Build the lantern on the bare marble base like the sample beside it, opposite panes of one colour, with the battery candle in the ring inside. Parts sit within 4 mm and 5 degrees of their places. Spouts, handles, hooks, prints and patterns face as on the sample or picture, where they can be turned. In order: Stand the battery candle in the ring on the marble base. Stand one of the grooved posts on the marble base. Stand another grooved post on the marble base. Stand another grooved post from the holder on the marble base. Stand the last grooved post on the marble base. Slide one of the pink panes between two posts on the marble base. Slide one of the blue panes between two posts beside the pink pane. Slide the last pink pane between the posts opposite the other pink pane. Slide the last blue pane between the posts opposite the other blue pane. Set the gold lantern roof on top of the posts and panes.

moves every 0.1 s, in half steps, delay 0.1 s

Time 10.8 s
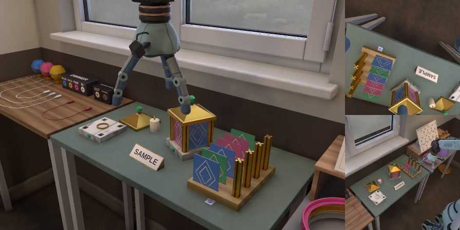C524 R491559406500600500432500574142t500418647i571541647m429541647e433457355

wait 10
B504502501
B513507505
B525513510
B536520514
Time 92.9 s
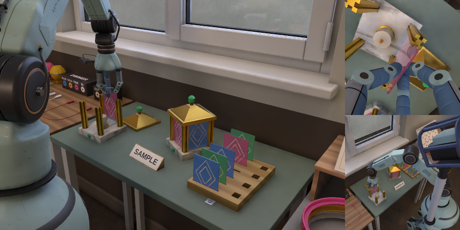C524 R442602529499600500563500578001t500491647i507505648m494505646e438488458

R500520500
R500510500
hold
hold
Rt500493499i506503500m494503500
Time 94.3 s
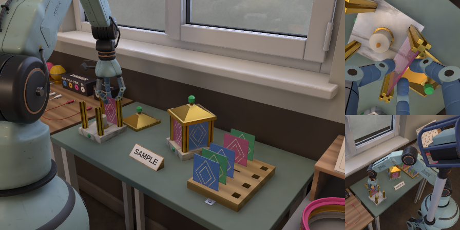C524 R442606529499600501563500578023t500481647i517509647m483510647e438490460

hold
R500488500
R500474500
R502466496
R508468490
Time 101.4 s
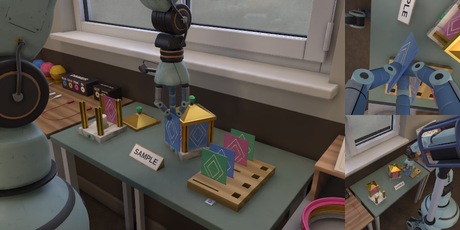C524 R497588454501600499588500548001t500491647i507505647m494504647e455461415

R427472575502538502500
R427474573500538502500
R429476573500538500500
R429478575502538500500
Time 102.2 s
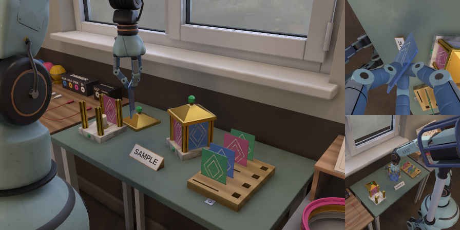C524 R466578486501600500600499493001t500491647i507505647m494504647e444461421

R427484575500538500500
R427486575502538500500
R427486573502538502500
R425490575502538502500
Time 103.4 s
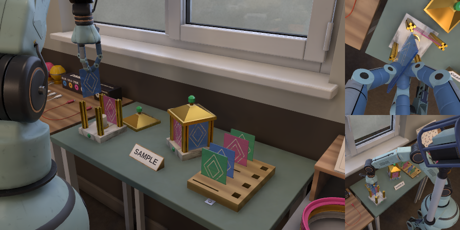C524 R426578526500600500577500436001t500491647i507505647m494504647e431476449

hold
hold
hold
R498504500
R498508500
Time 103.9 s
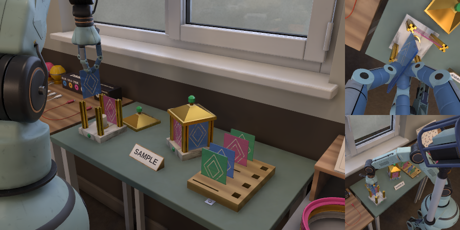C524 R427578527500600500577500436001t500491647i507505647m494504647e431477449

R498512500
R500512500
R500512500
R500510500
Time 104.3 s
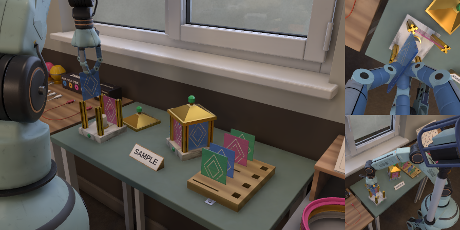C524 R426580527500600500577500436001t500491647i507505647m494504647e431478450

hold
R500502500
hold
hold
R500512500
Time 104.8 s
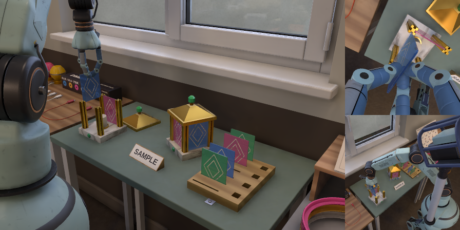C524 R426582527500600501577500436001t500491647i507505647m494504647e431478450

R502528500
R502546500
R502556500
R500562500500500502500
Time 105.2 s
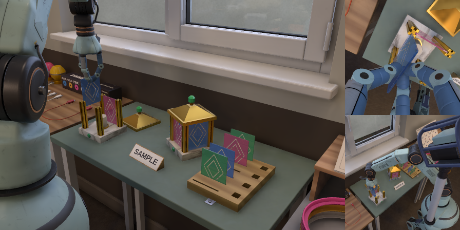C524 R426589526500600500577500436001t500491647i507504647m494504647e431481454

R500562500
R500558500
R500552500
R502536500502498502500
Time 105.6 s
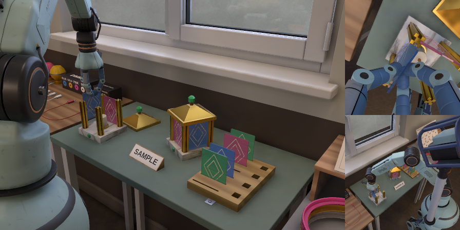C524 R426601527499600500577501436001t500491647i507505647m494504647e431486458

R502522498
R500510500500500500500
hold
hold
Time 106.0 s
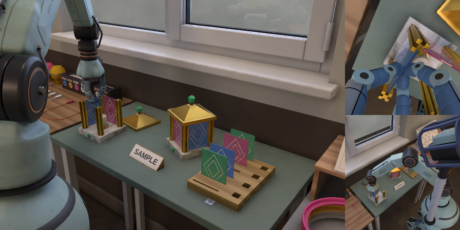C524 R427606526498600501578502437001t500491647i507504647m494504647e431488460

hold
Rt500493499i506503500m494503500
hold
Rt500492499i506503500m494503500
Rt500490500i506504500m494503500
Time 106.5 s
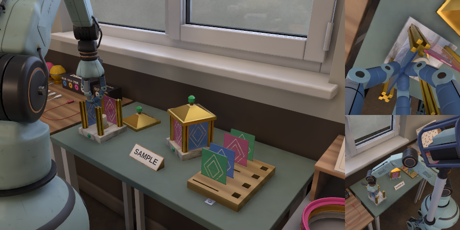C524 R427606526498600500577502437008t500486646i510506646m491506646e431489460

Rt500495500i505503500m494504500
Rt500499500m496502500
hold
Rt500502500
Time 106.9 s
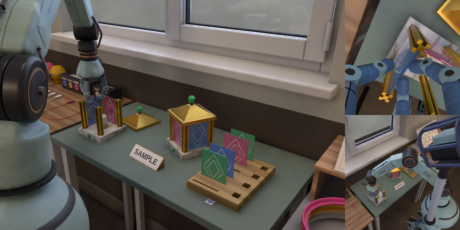C524 R426606527498600500577502437023t500479646i516510646m484510647e431489460

hold
hold
hold
R500486500
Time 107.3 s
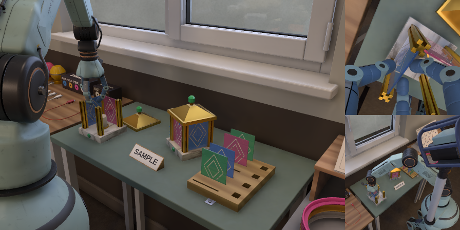C524 R426606527498600500577502437022t500481646i516510646m484510647e431489460

R500472500
R502464498
R506462492
R518468476500498500500
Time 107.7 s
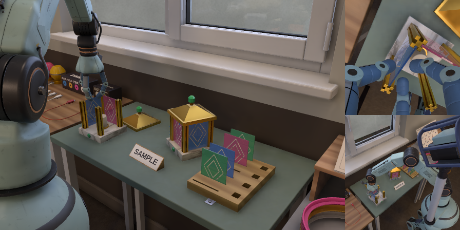C524 R427601526498600501577502437022t500481646i516510646m484510647e431486458

R535474458500494500500
R551478439500482500500
R563480427500470500500
R571484421500464500500
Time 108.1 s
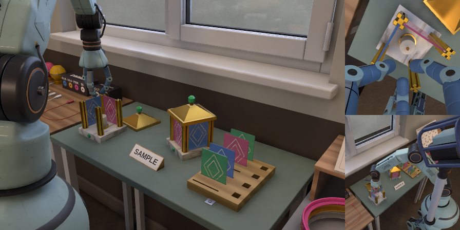C524 R434596518498600501581502442022t500481646i516510646m484510647e435478450

R575488423498464500500
R579490425498462500500
R581492429498462498500
R585494431500462498500
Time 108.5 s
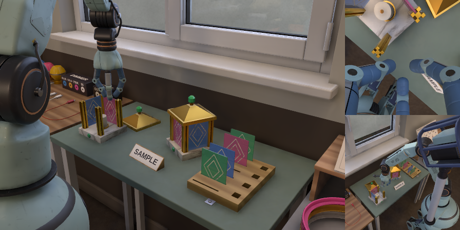C524 R449593501498600501594502466022t500481646i516510646m484510647e442470439

R587494433500462500500
R589496437498464500500
R591496441498462498500
R593498443500462498500
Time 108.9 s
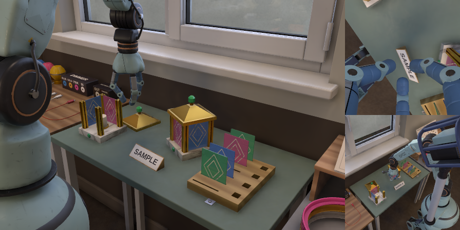C524 R468591486498600500600502493022t500481646i516510646m484510647e448466430

R595500447500462498500
R597502451500462498500
R599502455500462498500
R599504461500464498500
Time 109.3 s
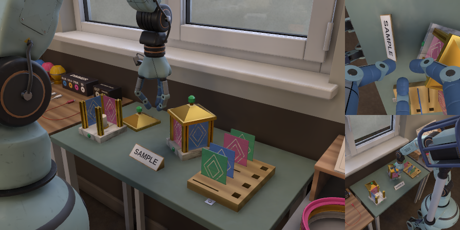C524 R488591474499600500598501522022t500481646i516510646m484510647e455466425

R601506461498462498500
R602508465498462498500
R604510469500462498500
R604512473500462498500
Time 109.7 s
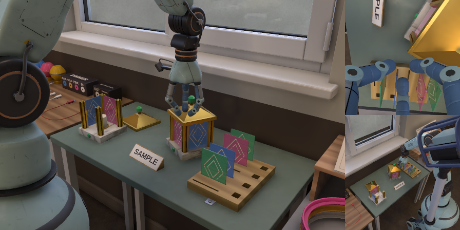C524 R510592466499600500588501548022t500481646i516510646m484510647e465470424

R604516477500462498500
R600522481500464498500
R594526485500466498500
R576532489500478498500
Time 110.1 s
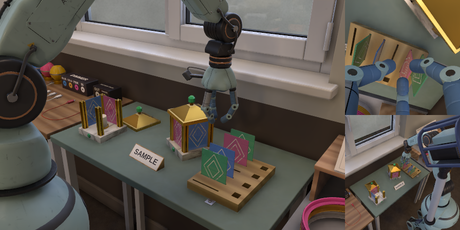C524 R533596461499600500571501570022t500481646i516510646m484510647e477478425

R554534493
R528528498
R508518500
R500510500
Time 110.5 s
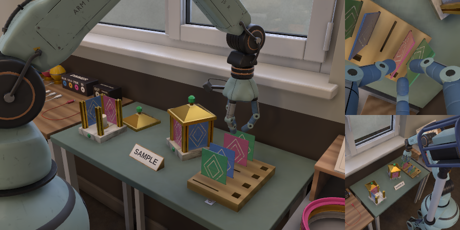C524 R545602459500600500564500577022t500481646i516510646m484510647e486486426

hold
hold
hold
R500506502
R498514502
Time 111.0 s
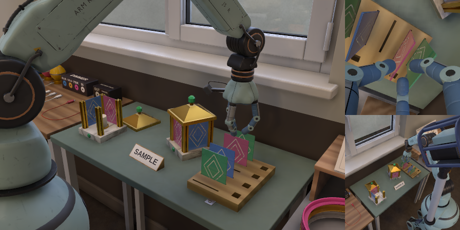C524 R545603459500600500564500576022t500481646i516510646m484510647e486487426

R500524502
R500528500
R500524500
R500514500502500498500
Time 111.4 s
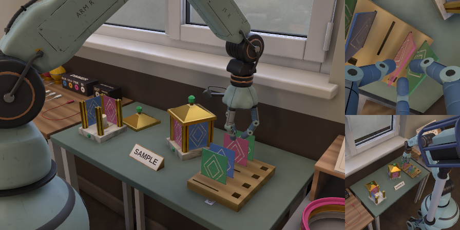C524 R545608459500600500564500576022t500481646i516510646m484510647e488489427

R500506500
R500502500500500500500
hold
R500500500
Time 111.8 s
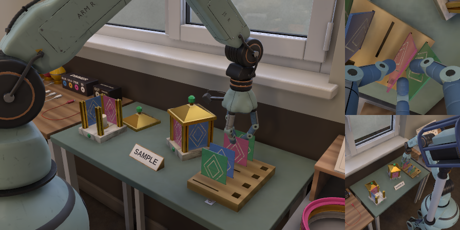C524 R545610459501600500564499576022t500481646i516510646m484510647e488490427

Rt500508501i494496501m506496501
hold
Rt500509500i494496500m506496500
Ri494496499m506497499
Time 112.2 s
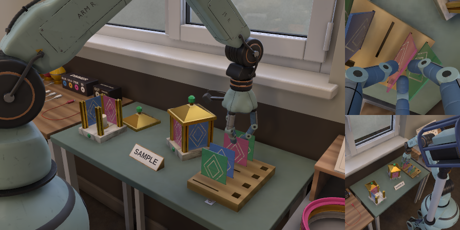C524 R545610459501600500564499576013t500487647i513508648m487507648e488490427

Rt500504499m505497499
Rt500505499i494496499m507496498
Rt500507498i492494498m508494497
Rt500509497i492493497m508493496
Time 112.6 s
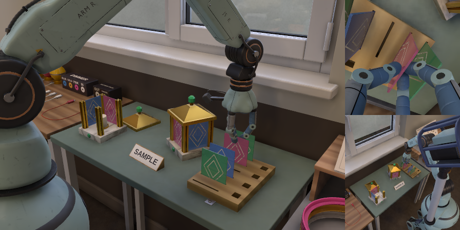C524 R545610459501600500564499576004t500490648i508506648m492506648e488490427

Rt500510495i492492495m507492495
Rt500511493i494493495m504492495
Rt500512491i497494496m502493496
hold
hold
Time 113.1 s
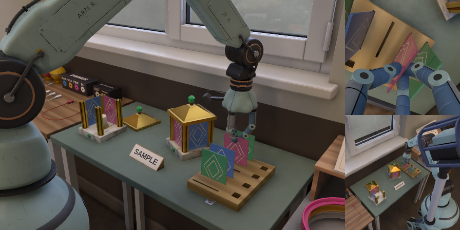C524 R545610459501600500564499576001t500491646i507505647m493505647e488490427

R500488500
R500472500
R498448500
R494428502
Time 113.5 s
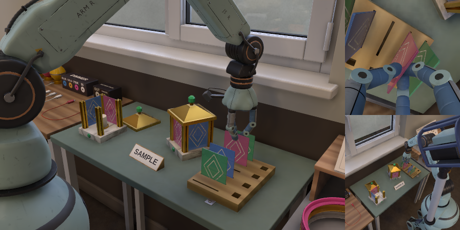C524 R545607459501600500564499577001t500491646i507505647m493505647e487488427

R484412506
R472406512
R456410519
R440418527
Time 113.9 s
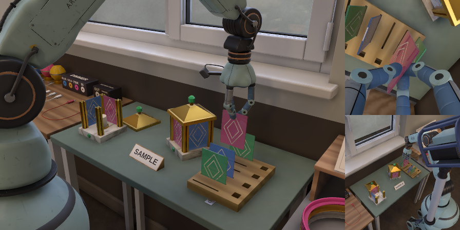C524 R542589461501600500564499576001t500491646i507505647m493505647e479479423

R428432533
R419444537
R411456539
R409464541
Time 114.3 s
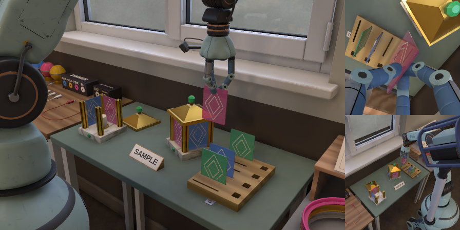C524 R527574467501600500564499576001t500491646i507505647m493505647e466469421

R407472541
R405478543
R403484543
R403488543
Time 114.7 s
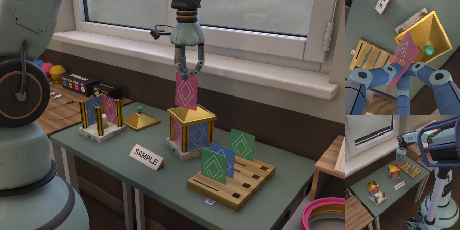C524 R507568476501600500564499576001t500491646i507505647m493505647e455463420

R403492543
R405496543
R403498543
R403502543
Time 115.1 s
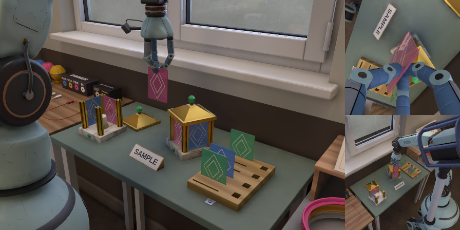C524 R486566486501600500564499576001t500491646i507505647m493505647e448461420

R403506543
R403508543
R403510545
R403514545
